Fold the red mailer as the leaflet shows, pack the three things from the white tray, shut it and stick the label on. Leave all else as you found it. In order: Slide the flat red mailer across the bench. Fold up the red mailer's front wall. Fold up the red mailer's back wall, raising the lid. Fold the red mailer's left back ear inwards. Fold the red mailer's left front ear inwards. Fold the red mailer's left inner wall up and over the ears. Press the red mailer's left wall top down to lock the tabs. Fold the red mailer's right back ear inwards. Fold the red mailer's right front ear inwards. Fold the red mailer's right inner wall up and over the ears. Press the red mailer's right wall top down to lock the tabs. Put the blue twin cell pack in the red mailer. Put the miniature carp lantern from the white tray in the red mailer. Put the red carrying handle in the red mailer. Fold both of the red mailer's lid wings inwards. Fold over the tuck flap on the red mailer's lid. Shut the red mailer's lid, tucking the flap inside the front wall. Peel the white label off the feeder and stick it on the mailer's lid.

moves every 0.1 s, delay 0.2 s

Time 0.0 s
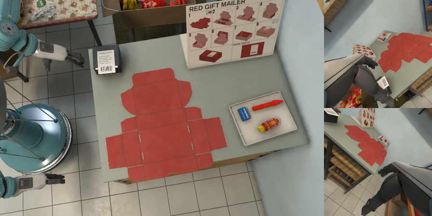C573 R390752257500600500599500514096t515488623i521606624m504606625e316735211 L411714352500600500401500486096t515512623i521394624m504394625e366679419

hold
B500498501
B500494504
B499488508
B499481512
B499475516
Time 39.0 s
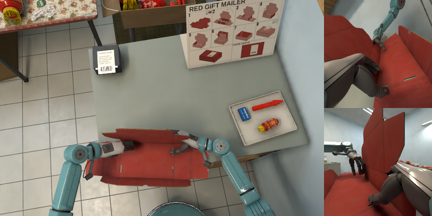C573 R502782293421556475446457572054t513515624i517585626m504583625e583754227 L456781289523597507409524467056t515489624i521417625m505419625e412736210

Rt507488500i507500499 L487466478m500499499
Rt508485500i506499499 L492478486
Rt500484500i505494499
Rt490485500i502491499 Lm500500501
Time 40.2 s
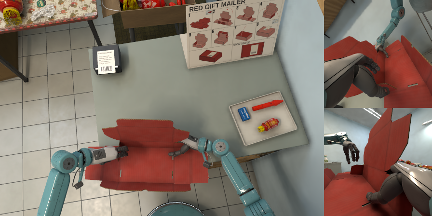C573 R501784292422557474445457572052t520517623i517584625m504583625e582754226 L451766280523597508409524467057t515489624i521417625m504417626e403732203

L479499466500509502500
Ri501499500 L474498458500511502500
L474498457499512502500
L474498458499512502500
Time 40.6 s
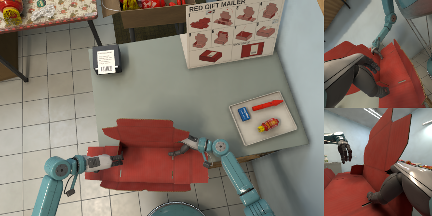C573 R501784292422557474445457571050t519518623i521583626m504583625e582754227 L445765270521598506406522476057t515489624i521417625m504417626e399730198

L474498457499512502500
L475498457499512502500
L476498460499511502500
L485499476499507502500
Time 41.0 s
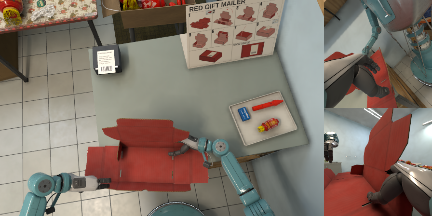C573 R501784292422557474445457571050t519518623i521583626m504583625e582754227 L434764251519598502402519493057t515489624i521417625m504417626e391722184

L495500492
L499501500499500500500
hold
Rt496492501 L503501503
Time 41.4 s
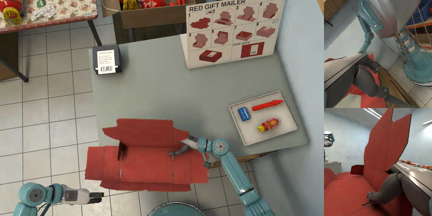C573 R501784292422557474445457571050t519518623i521583626m504583625e582754227 L428763242517599500401517501057t515489624i521417625m504417626e387715177

Rt495491501 L519501513500499503500
Rt494489501 L536501525500498505500
Rt493489501 L544500531500498506500
Rt491488501 L545500531500498507500
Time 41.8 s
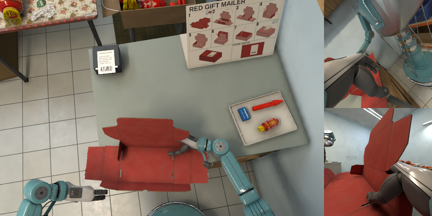C573 R501784293422557474445457571051t520517624i521583626m504583625e582754227 L434764246514599500401514499057t515489624i521417625m504417626e388718179

Rt490487501 L545501530500498507500
Rt489486500 L545502530500498506500
Rt488485499 L544506529500498504500
Rt488484498 L542513527500499503500
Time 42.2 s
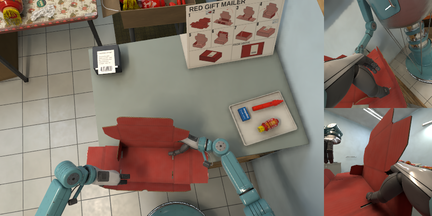C573 R501783293422557474445456571052t520516625i521583626m504583625e582754227 L453764259504600499400504497057t515489624i521417625m504417626e397728197

Rt487484498 L540521523
Rt486483498 L538527521501500501500
Rt486482498 L532528518
Rt485482498 L525527514
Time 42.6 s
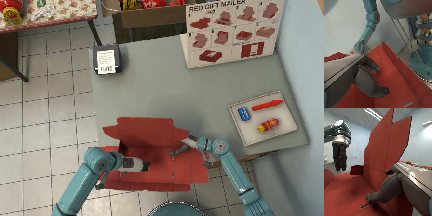C573 R501783293421556474445456572053t519515624i521583626m504583625e582754227 L471771270500600499400500495057t515489624i521417625m504417626e410734212

Rt485481497 L514524509
Rt484481497 L505521504
Rt484481497 L500520502
R502508497t484481497 L500519502
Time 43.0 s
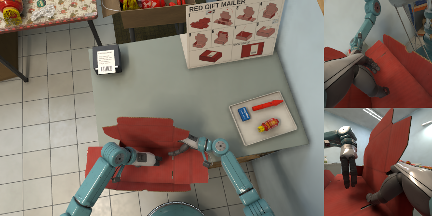C573 R501783293421556474446456572055t518513624i521583626m504583625e582754227 L480782276499600499400499495057t515489624i521417625m504417626e420738217

R502503495 L500512502
R502499494501500498500t485482497
R503499492501504498500t493487498i500498500m500499500 Li500498500
R503501490502508498500t502509500i500490499m500495499
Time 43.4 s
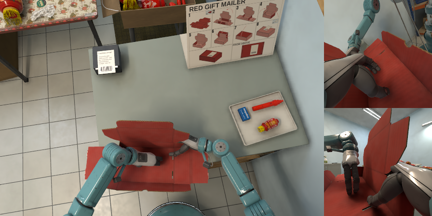C573 R501781292421556475446456572058t512510624i521583626m504583625e582754226 L481786276500600500400500496056t516490624i522419625m505418625e422739217

R503505490502509498500t506525499i500482498m500491499 Li499497500m499498500
R502507492501507499500t507531497i500480497m500491499 Lt498498500
R502511495500504499500t503494500i500505500m500505501 Lm499497501
R501515496500501499500i500507500 L498511500i498497500
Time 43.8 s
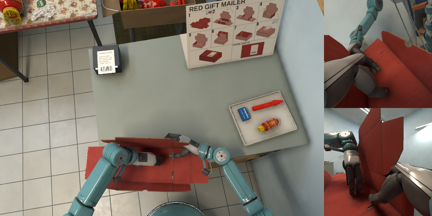C573 R502781289420558485453456576039t513523624i521578625m504576624e586756219 L481786276500600500400500496057t516490624i522419625m505418625e422739217

R500517496i500507500 Lm499497501
R499516498t499490500 Lt497498500
R498515497t496488501i500499500 Li499497500
Rt493484501 Li499497501
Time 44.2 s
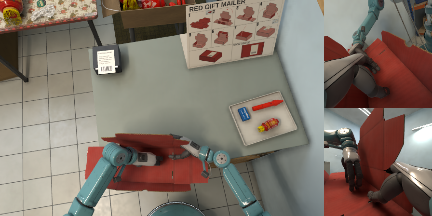C573 R503784289420558487455455577048t520521623i521585625m504582625e585757216 L481786276500600500400500496057t516490624i521418625m504418625e422739217

Rt491482501i500498500
Rt489480501i500498500 Li499496501
Rt488478500i500498500
R497512496501499499500t486476500i500498500 Lt497497500m500497501
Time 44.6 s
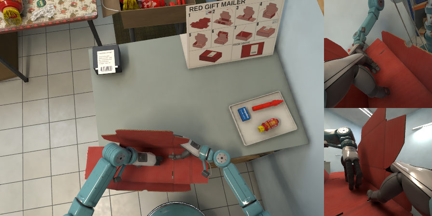C573 R503785289420558486455456577047t522521623i521584625m504583625e585757217 L481786276500600500400500496057t516490624i521418625m504417625e422739217

R497512496502498499500t485474499 Li500496500
R498512495503497498500t483473499i500498500
R498513495503497498500t482472498 Lt496497500i500496500m500497501
R499513495503497498500t481470497i501498500
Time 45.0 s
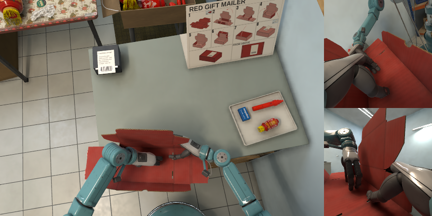C573 R503784290419558486454454576049t522519624i521583625m504583625e585757217 L481786276501600500400501495057t516490624i521418626m504417625e422739217

R499514495503497498500t479469496
Rt478468495
Rt477469494 Li499496500
R499515495502499497500t476469494
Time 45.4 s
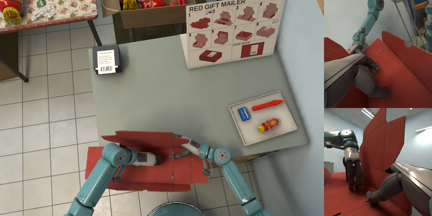C573 R503784290420558485452452574050t521518624i521582625m504583625e584757218 L481786276500600500400500495057t516489624i521417625m504416625e422739217

Rt475470493 Lm500498501
Rt475473493i501500500 Lt495498500i500496500
Rt475476494
Rt476477494
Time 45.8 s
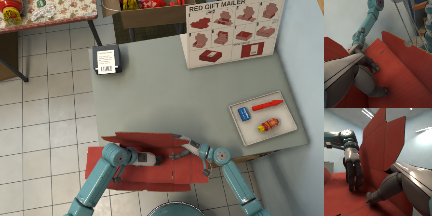C573 R503783290420558485452452573051t520516624i521582625m504583625e584757218 L481786276500600500400500495057t516489624i521417625m504416625e422739217

Rt476479495
Rt478482495
R502516497t478485495 Lm500499501
R502516497t479485496i502499501
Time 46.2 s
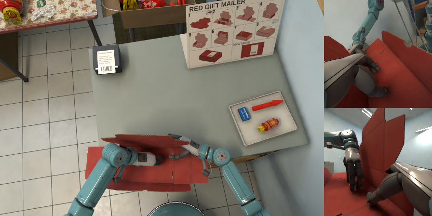C573 R502783289420558485452452573051t519517623i521583625m504583625e584757218 L481786276500600500400500495057t516489624i521417625m504416625e422739217

Rt480484497 Lm500499502
Rt483484498 Lt494498500
Rt484483498
Rt485483498i500497500 Li500499500
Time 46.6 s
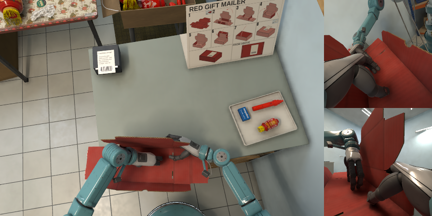C573 R502784289420558485452452573050t519519622i522585626m504583625e584757218 L481786276500600500400500495058t515489624i521416625m504417625e422739217

Rt488481499 Lt499496500i500501500m500501500
Rt486482499i500496499 Lt500492500i500505500m500502500
Rt486481499i500496499 Lt501487499i500508500m500504500
Rt487482499 Lt500486499i500509500m500504500
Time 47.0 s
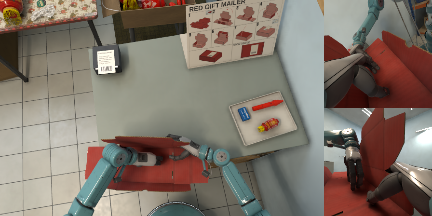C573 R503784289420558486452452573050t521519621i522584626m504583625e584757218 L481786276500600501400500495059t515490625i521414625m504418625e422739217

Rt488481499i499496500
Rt490482499 Lt500490499m500502500
Rt488483499i499496500 Lt500494500i500506500m499500500
Rt487483500i500496500 Lt500497500i500505500m500499500
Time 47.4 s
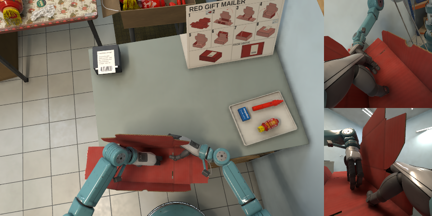C573 R503784289420559486451452573050t522518620i521583625m504583625e584757218 L481786277500600500400500495053t516486624i521415626m504420625e422739217

Rt486483500 Lt499499500i500504500m500498500
L497508498t499500500
L493491496i499503500
R501512497t485483500 L488471492499500499500t500501500i500502500
R500512497 L479460487500501497500t500503500m500498500
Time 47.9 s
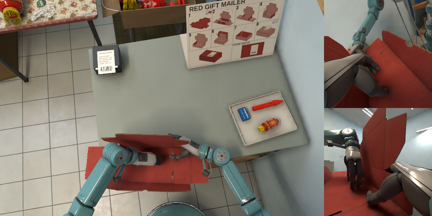C573 R503784289420559485451452573050t522518620i521583625m504583625e584757218 L481786277500600500400500495054t516486624i521415625m504419625e422739217

L470465481500502496500i500499500
Rt484484499 L472475482500502496500
L485489491
Rt483484499i500498500 L496498498499500499500t500501500
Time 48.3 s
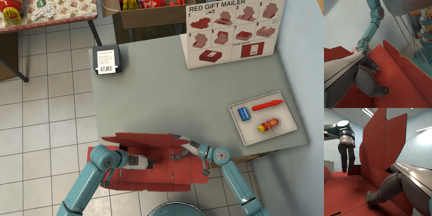C573 R503784290420559485451452573051t523517620i521582625m504583625e584757218 L472772271503600500400503496055t515488624i521418625m504417625e412735213

hold
hold
R500500501500500500500t482485500 L500500501
hold
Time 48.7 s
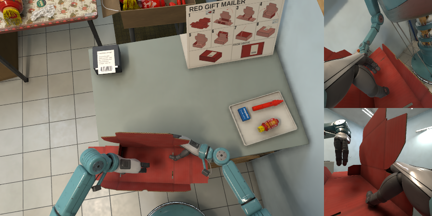C573 R502784290420558485451452573051t522517620i521582625m504583625e584757218 L468769268505600500400505497057t515489624i521417625m504417625e409734210

hold
R501507498t487491498i501500500
Rt487491498i501501500 L500501500
hold
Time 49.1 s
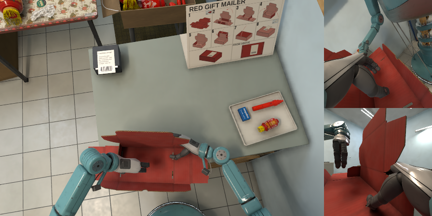C573 R502783290420558485452453574056t517511621i521581625m504583625e584757219 L468768268505600500400505497057t515489624i521417625m504417625e409734210

R502510497i500501501 L497499498
R502518495503499497500i500501501 L487492491501501498500
R503525493504498496500i500501500e501500498 L475487484501501496500
R502524493t485489499 L465490478500501496500
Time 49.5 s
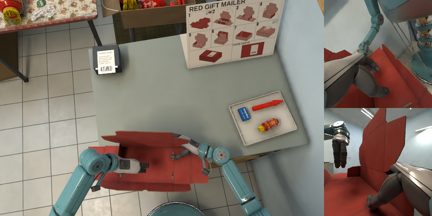C573 R502783290419557485452452574056t517511621i521582626m504583625e584757219 L467768268506600500400506497057t515489624i521417625m504417625e409734210

R500521494 L460496474499501497500
Rt480484500 L457501471499501497500
L456503470499501496500
Ri500497500 L456504471500501496500
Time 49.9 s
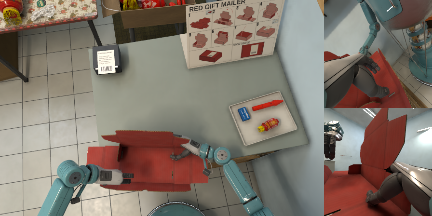C573 R503785290421559485450452572050t523518619i521585626m504583625e586756220 L452764257511599501401511499057t515489624i521417625m504417625e398729197

Rt479483500 L458507473500501497500
Ri499496500 L464514476499501498500
Rt478483499 L472523483
Ri500495499 L483537493499500499500
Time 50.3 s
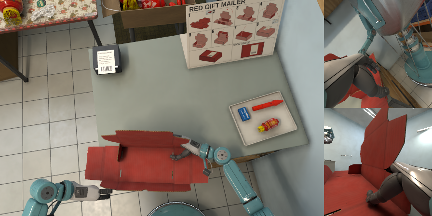C573 R503785290421559484450453572050t523519620i521585626m504583625e586756220 L434766244516599501401516500057t515489624i521417625m504417625e389720180

L492542500
Rt477483499 L498526501
L499508501
Ri500496500
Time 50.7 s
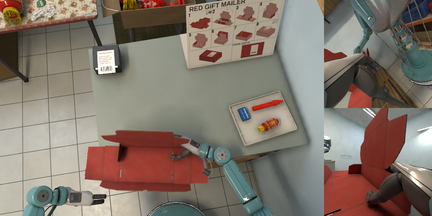C573 R503785290421559484450453573050t522519619i521584625m504583625e586756220 L428781241518598500402518500057t515489624i521417625m504417625e390722176

Rt476484499
hold
Ri501495501
Rt475484499 L500500502
L500500503
hold
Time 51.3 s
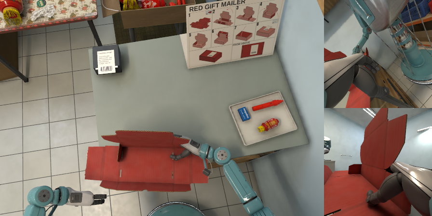C573 R503785290421560484450453573050t522519619i521584625m504583625e586756220 L428781241518598500402518500057t515489624i521417625m504417625e391723176

Rt474484499
hold
Rt474485498
Rt473485498i500495499 L500501513
L502501530
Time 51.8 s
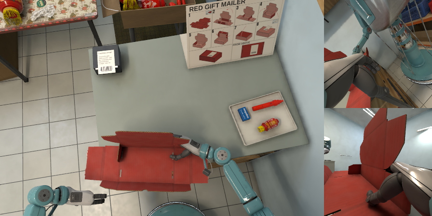C573 R503785290421559484450453573049t522519620i521583626m504583625e586756220 L428781241518598500402518500057t515489624i521417625m504417625e391723177

L505501540
L506501542
L510501540
Rt473485498 L516501537
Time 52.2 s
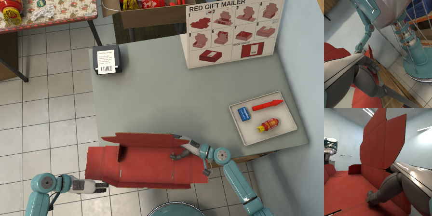C573 R503785289421559484450453573049t521519620i521583625m504583625e586756220 L429781253518598500402518500057t515489624i521417625m505417625e395728186

L525500529
L532500520m499500501
Rt472485498 L535501507
Ri501495500 L535501494
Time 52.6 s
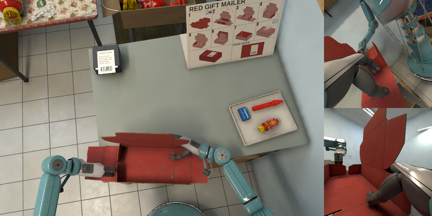C573 R503785289421559484450453573049t521519620i521583625m504583625e586756220 L438781267518598500402518500057t515489624i521417625m504417625e402732200

L530501481
Rt472485497 L522501472m500500499
L512501478
Rt471485497 L505501491
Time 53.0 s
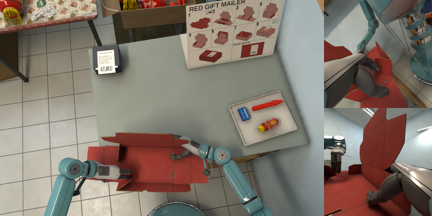C573 R503785289421559484450453573049t521519620i521583625m504583625e586756220 L452781262517599500401517500056t515489624i521418625m504417626e404735199

hold
hold
Li501499500
hold
hold
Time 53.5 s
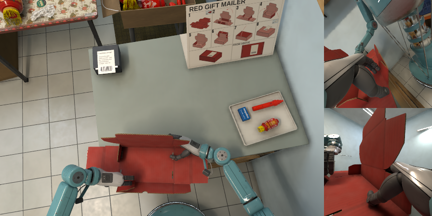C573 R503784289421559484450453573049t521519619i521583625m504583625e586756219 L454781257518598500402518500057t515489624i521418625m504417625e403736194

L499502502i500499500
hold
Rt471485497
hold
